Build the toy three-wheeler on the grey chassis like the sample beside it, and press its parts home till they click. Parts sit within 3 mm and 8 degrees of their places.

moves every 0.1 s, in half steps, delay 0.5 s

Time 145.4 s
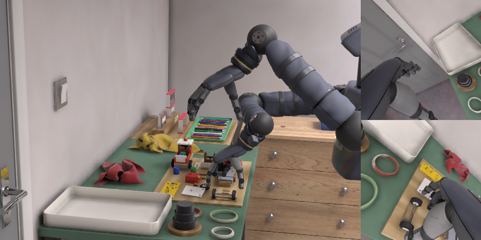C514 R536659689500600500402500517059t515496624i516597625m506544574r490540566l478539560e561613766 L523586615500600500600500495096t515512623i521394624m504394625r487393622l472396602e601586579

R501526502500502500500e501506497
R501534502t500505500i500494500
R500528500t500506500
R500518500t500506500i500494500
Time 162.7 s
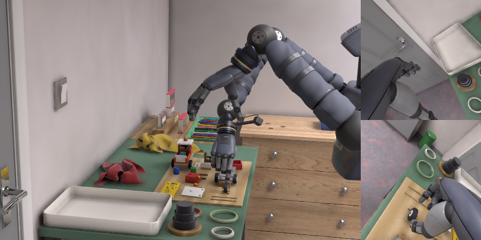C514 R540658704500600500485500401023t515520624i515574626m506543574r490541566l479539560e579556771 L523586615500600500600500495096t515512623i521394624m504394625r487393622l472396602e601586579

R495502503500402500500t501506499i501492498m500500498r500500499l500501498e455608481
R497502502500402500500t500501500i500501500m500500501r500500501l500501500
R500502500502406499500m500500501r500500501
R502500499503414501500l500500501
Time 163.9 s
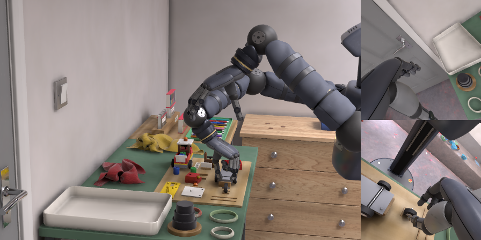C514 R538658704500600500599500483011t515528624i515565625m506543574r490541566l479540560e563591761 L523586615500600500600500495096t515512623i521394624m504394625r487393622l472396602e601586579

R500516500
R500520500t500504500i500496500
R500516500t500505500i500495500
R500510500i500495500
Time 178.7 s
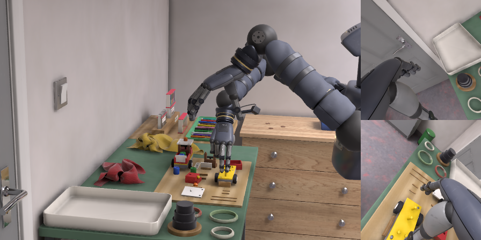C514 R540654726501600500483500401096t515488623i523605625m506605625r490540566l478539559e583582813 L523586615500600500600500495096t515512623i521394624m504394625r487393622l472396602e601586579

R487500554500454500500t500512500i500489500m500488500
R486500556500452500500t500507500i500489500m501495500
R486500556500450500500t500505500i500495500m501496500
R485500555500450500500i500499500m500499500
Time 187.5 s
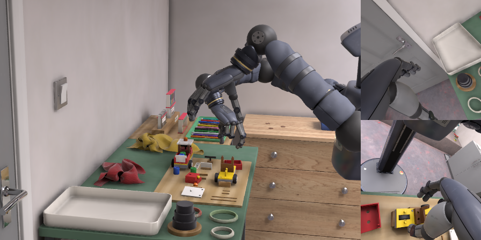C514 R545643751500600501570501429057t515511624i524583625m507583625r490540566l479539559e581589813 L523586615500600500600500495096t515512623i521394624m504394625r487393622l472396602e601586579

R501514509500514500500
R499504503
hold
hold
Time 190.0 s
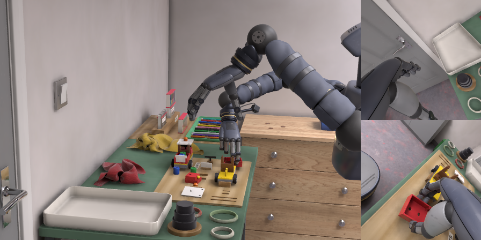C514 R549661767500600500506500400043t515518624i523576626m506576625r490540561l479540555e608598836 L523586615500600500600500495096t515512623i521394624m504394625r487393622l472396602e601586579

R481484408502414499500t501518496r499501499l500501498
R480498410500416500500
R484516427500432500500
R490530447500450500500r500501499
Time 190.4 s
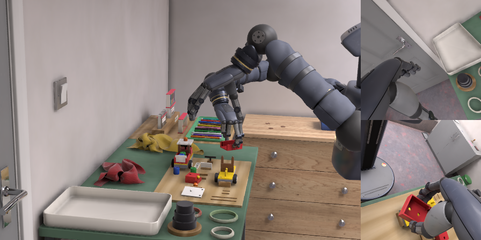C514 R545641751500600500556500417043t515518625i523576626m506576625r491540558l479541553e590589823 L523586615500600500600500495096t515512623i521394624m504394625r487393622l472396602e601586579

R495552474501472502500
R498568494
R499556503498500501500
R499534503
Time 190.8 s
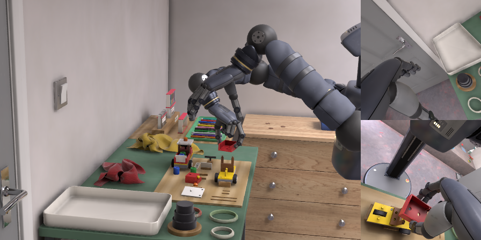C514 R541638731500600500594500466043t515518624i523576626m506576625r490541557l478542551e570587796 L523586615500600500600500495096t515512623i521394624m504394625r487393622l472396602e601586579

R500514500
hold
hold
hold
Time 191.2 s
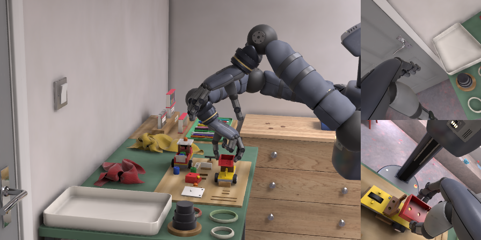C514 R540650726500600501599500483043t515518624i523576626m506576625r490542556l478542551e565593784 L523586615500600500600500495096t515512623i521394624m504394625r487393622l472396602e601586579

hold
hold
R501502502502498499500
R502502503503496498500
R502504503
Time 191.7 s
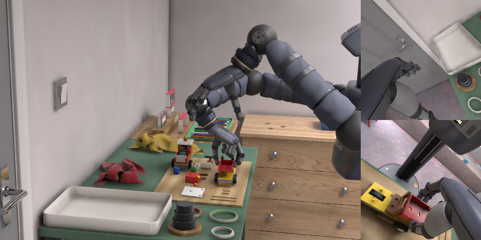C514 R540653726500600500599500483043t515518624i523576626m506576625r490542556l478542551e565595785 L523586615500600500600500495096t515512623i521394624m504394625r487393622l472396602e601586579

R499506503
R500506500
R500506500
hold
hold
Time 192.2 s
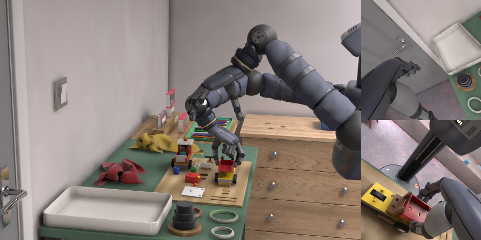C514 R540653726501600501599499484043t515518624i523576626m506576625r490542556l478542551e565595784 L523586615500600500600500495096t515512623i521394624m504394625r487393622l472396602e601586579

hold
R501508502t502530492i499485497m499485495r500501501l500500501
R501516502t505545482i498476493m499478491
R500520500t505548479i498474492m499476490r500501500
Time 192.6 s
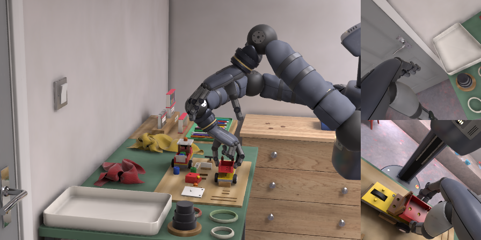C514 R540654727501600501599499485043t515518624i523576626m506576625r490542556l478542551e565596784 L523586615500600500600500495096t515512623i521394624m504394625r487393622l472396602e601586579

R500520500t506549479i498473492m500475490l501500500
R500522500
R500524500
R501528502i497474492l500500499e498508497
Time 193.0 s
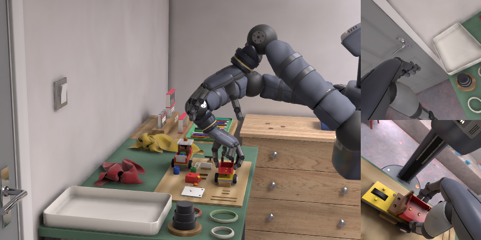C514 R540655727501600501599499484042t515518624i523575626m506575625r490542557l478542551e565596784 L523586615500600500600500495096t515512623i521394624m504394625r487393622l472396602e601586579

R499532503
hold
hold
hold
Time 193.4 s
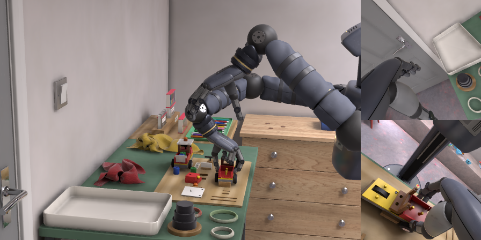C514 R540659726501600501599500484041t515519624i524575625m508575625r490543557l478542551e564598784 L523586615500600500600500495096t515512623i521394624m504394625r487393622l472396602e601586579

hold
R499514503t502527493i499487497m499488497
R499502503t500501500i500499500m500499500
R499502503t500499500i500502500m500501500
R499502503t500498500i500502500m500502500
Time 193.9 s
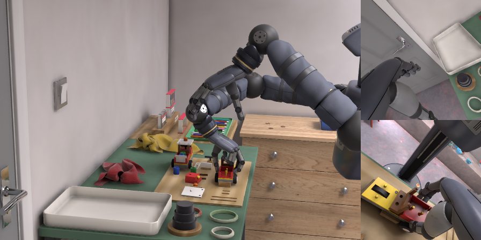C514 R540659726500600501599500484041t515518624i524574625m508574624r490543556l478542551e564598784 L524586615500600500600500495096t515512623i521394624m504394625r487393622l472396602e601586579

Rt500497500i500503500m500503500
Rt500494500i500505500m500506500r500499502l500499501
Rt501496500m499505500r500498504l501498505
R500498500t501499500i500501500m499501500l500499504
R500486500t500502500m499499501r500497504l501498504
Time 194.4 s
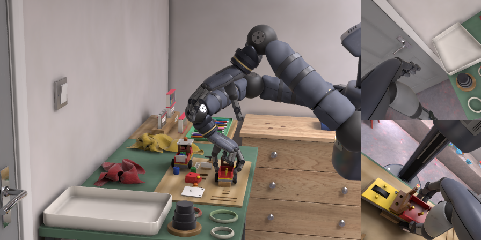C514 R540659726501600501599500484046t514516624i524576625m508576624r490543556l478542551e564598784 L523586615500600500600500495096t515512623i521394624m504394625r487393622l472396602e601586579

R496468500500508500500r500498504l500499504
R482448502500530504500t500502500l501499504
R471438502500554507500r500500502
R458454505501576509500r500500502
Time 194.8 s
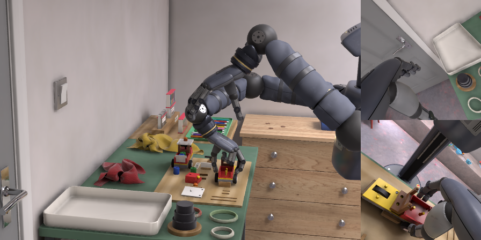C514 R540659727501600501599499484056t515511624i524581625m507582624r490541559l478540554e564598784 L523586615500600500600500494096t515512623i521394624m504394625r487393622l472396602e601586579

R450480508499592510500r500501501l500500501
R448496507496598512500r500501501
R448502507496598512500r500501501e532478558
R448510507494598513500
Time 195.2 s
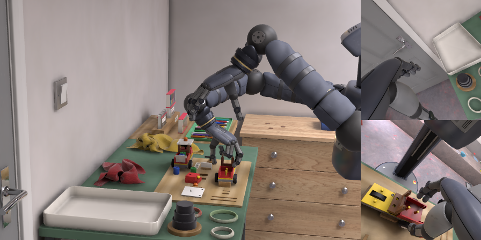C514 R537651727499600502595502470052t515513624i524580625m506580625r490539564l479539558e565595785 L523586615500600500600500495096t515512623i521394624m504394625r487393622l472396602e601586579

R448524505493598514500
R451548505491592515500
R454566506491584515500
R469556503493558512500
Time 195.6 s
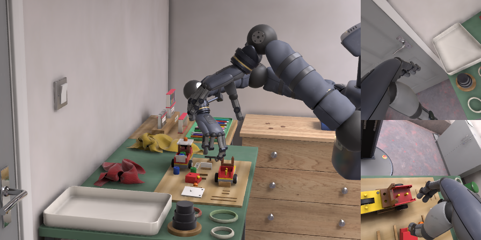C514 R526647728493600504554507416052t515513624i524580625m506580625r490540565l479539559e570590796 L523586615500600500600500495096t515512623i521394624m504394625r487393622l472396602e601586579

R484534501495532508500
R494518499498514504500
hold
hold
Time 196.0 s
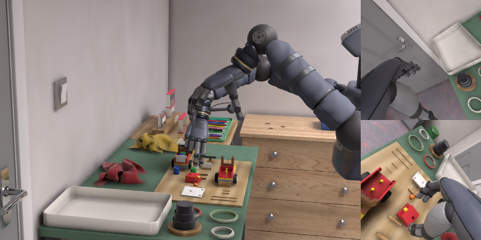C514 R515654730487599506486504401052t515513624i524580625m506580625r490540566l479539560e576586805 L523586615500600500600500495096t515512623i521394624m504394625r487393622l472396602e601586579

hold
R500504500
R500510500
R499520503500502500500
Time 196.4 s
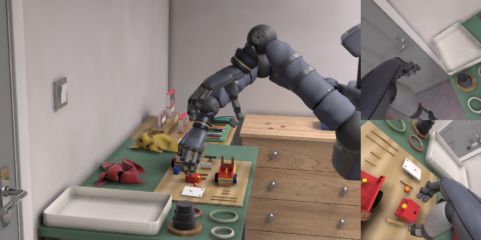C514 R511660730484599506464500407052t515513624i524580625m506580625r490540566l479539560e576582804 L523586615500600500600500495096t515512623i521394624m504394625r487393622l472396602e601586579

R499528503t500504500i499496500m500496500
R500524500t500505500i499495500m500495500
R500514500t500505500i500495500m500495500
R500506500t500504500i500496500m500495500
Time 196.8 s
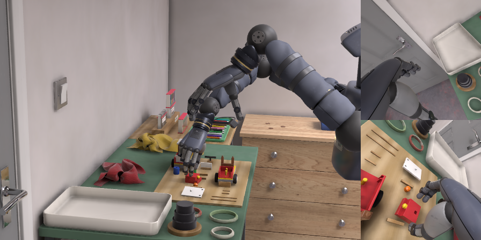C514 R511661730484598506464500407052t515513624i524580625m506580625r490540566l479539560e576582803 L523586615500600500600500495096t515512623i521394624m504394625r487393622l472396602e601586579

Rt500504500i500496500m500495500
Rt500499500i500496500m500495500
Rt500503499i500499500m500499499
Rt501511498i500498499m500497498r500500498l500501498
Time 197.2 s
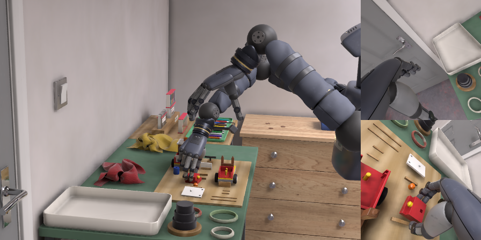C514 R511666730484599506463500407044t515517624i523576625m506576625r490540566l479539560e575584803 L523586615500600500600500495096t515512623i521394624m504394625r487393622l472396602e601586579

Rt501519497i499495499m500495498r500500497l501500497
R502498499t501518497i499494499m500493498l501501497
R502486499500498500500i499493499m500492498r500500497l501501497
R503468501500494500500i499492499r500500497
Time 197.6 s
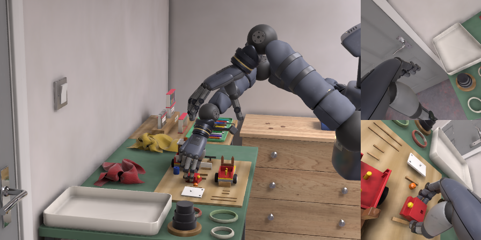C514 R511666730484598506463500407040t515517624i524572625m506572626r490540566l479539560e575585803 L523586615500600500600500495096t515512623i521394624m504394625r487393622l472396602e601586579

R514438507501476497500m499491498l500500498
R529412515501456494500r500500497l500500498
R538400523500440493500l500500498
R547404525500428493500
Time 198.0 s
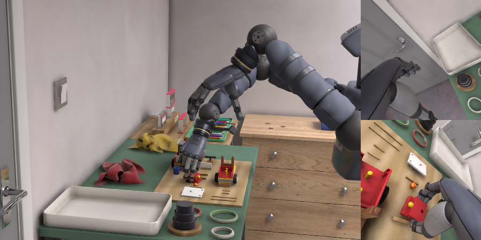C514 R512666731484598506463500407037t515520624i523573625m507573625r490540563l479540557e575585803 L523586615500600500600500495096t515512623i521394624m504394625r487393622l472396602e601586579

R550428525500420493500r499501498l500501498
R550456525500420493500
R550480525500420496500
R550494525498420497500r500501499l500501499
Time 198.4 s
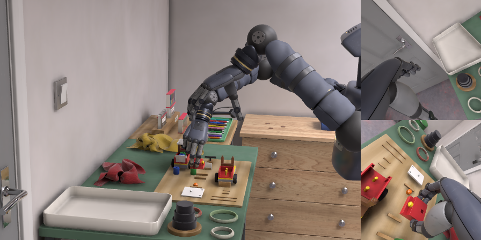C514 R516651732485599504485501401037t515520624i523573625m506572625r491540559l479540554e578585808 L523586615500600500600500495096t515512623i521394624m504394625r487393622l472396602e601586579

R551502527496420498500
R550508525496420500500e491508489
R548530524497422502500r500502499e493510493
R546552523497426502500
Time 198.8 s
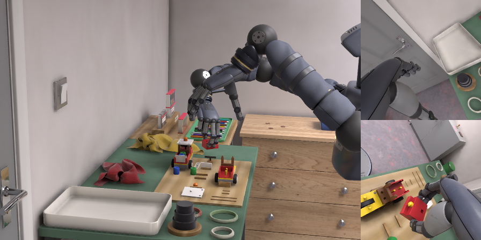C514 R526637737489599496542501409037t515520624i523573625m506572625r490541557l478541552e579587810 L523586615500600500600500495096t515512623i521394624m504394625r487393622l472396602e601586579

R535572518497444502500
R522578512497466502500
R512560507498484501500
R504534502
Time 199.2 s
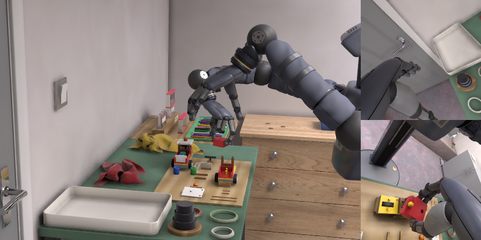C514 R537638743493599487586499448037t515520624i523573625m506572625r490542556l478542551e577590808 L523586615500600500600500494096t515512623i521394624m504394625r487393622l472396602e601586579

R500514500
R500504500
hold
hold
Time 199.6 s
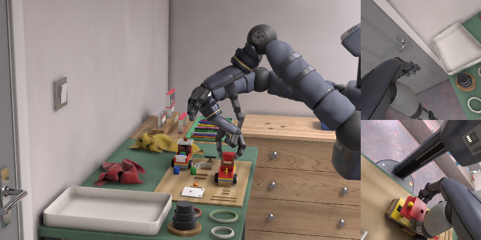C514 R544653746497598483598500482037t515520624i523573625m506572625r490543556l478542551e576597808 L523586615500600500600500495096t515512623i521394624m504394625r487393622l472396602e601586579

R500502500500496500500t502526493i499487497m500487496
R500506500501494502500t503535488i499483495m500483494
R500508500i499482495
R500508500t504537487i498481495m499481493
R500510500
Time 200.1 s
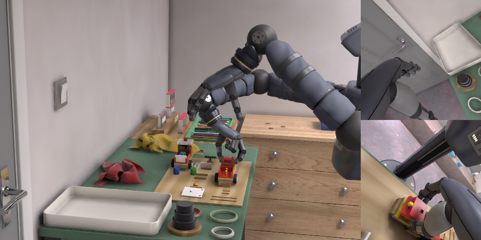C514 R544656746497598483598500483037t515520624i523573625m506572625r490543556l478542551e575599808 L523586615500600500600500495096t515512623i521394624m504394625r487393622l472396602e601586579

R500512500
R500512500
R500516500
R500516500
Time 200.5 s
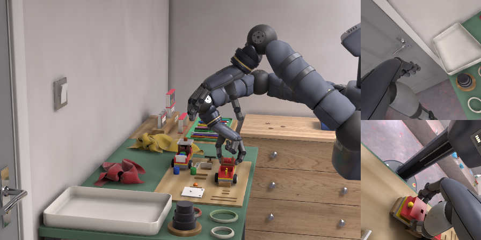C514 R544658746497599483599501485036t515521624i524572625m507572625r490543556l478542551e575599808 L523586615500600500600500495096t515512623i521394624m504394625r487393622l472396602e601586579

R500518500
hold
hold
R500508500t503529492i499486497m500486496
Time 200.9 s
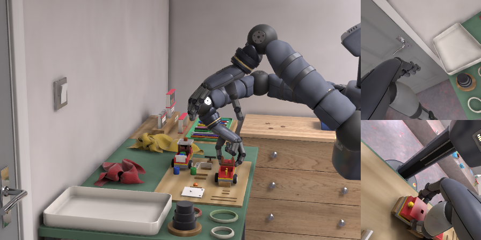C514 R544659746497598483599501485036t515521624i523571625m506571625r490543556l478542551e575600807 L523586615500600500600500495096t515512623i521394624m504394625r487393622l472396602e601586579

R500502500t501510498i500495499m500495499
R500502500t500499500i500501500m500501500
R500502500t500498500i500502500m500502500
Rt500497500i500503500m500503500
Rt500497500i500504500m500504500
Rt500497500
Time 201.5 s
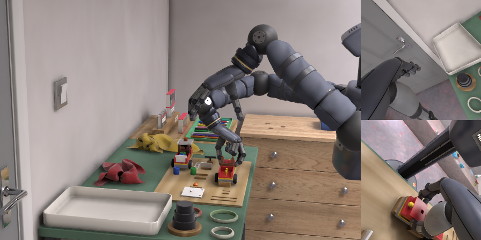C514 R544659746496598483599501485036t515520624i523572625m506572625r490543556l478542551e575600808 L523586615500600500600500495096t515512623i521394624m504394625r487393622l472396602e601586579

R500498500i500501500m500501500r500498502l500499502
R500486500t500499500r500499504l501498503
R500468500502500499500t500501500r500498507l501498506
R500442500508500497500l500499503
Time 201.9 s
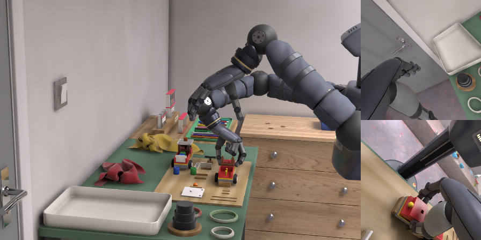C514 R544659746497599483599501485042t515517624i523575625m506575625r490543556l478542551e575600808 L523586615500600500600500495096t515512623i521394624m504394625r487393622l472396602e601586579

R501424497513500499500m500501500r500500504
R500438496519500497500r500500502l500500502
R501464494521500496500r500500502
R501492497515500497500t500501500
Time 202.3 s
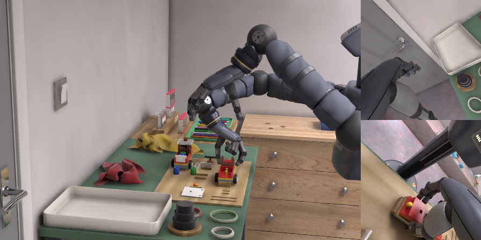C514 R544657746497599483599501485047t515515624i523576625m506576625r490542559l478540553e575600807 L523586615500600500600500495096t515512623i521394624m504394625r487393622l472396602e601586579

R498508501509500499500r500499502l500500502
hold
hold
R502500499l501499501
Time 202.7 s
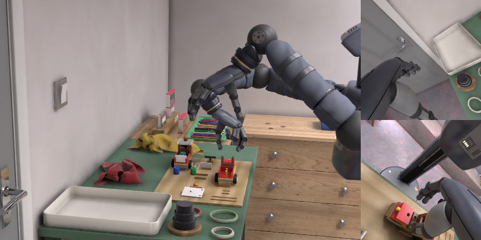C514 R544644746499600494599500485046t515516624i523576625m506577625r490541564l478540557e574592804 L523586615500600500600500495096t515512623i521394624m504394625r487393622l472396602e601586579

hold
hold
hold
Rt500499500i500502501m500499500
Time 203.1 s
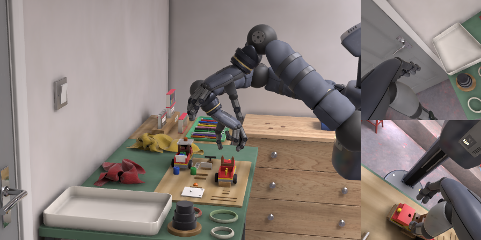C514 R544645746500600500599500485045t515517624i523576625m506577625r490540566l478540559e572591801 L523586615500600500600500495096t515512623i521394624m504394625r487393622l472396602e601586579

Rt500493501i499509502m499491497
Rt500483501i496519501m499475480
Rt500476499i494524498m500468460
Rt501479498i494519497m501479460
Rt500487497i495510497m501491474
Rm501499488
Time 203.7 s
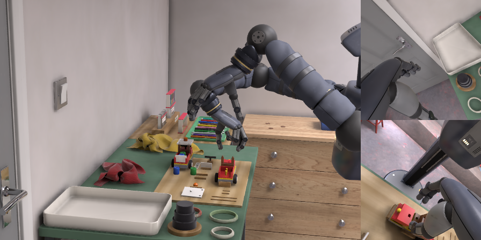C514 R544645746500600500599500485046t515516625i523578626m506577625r490540566l479539560e572591801 L523586615500600500600500495096t515512623i521394624m504394625r487393622l472396602e601586579

Rm500499494
Rt500499500m500500496
Rm500500498
hold
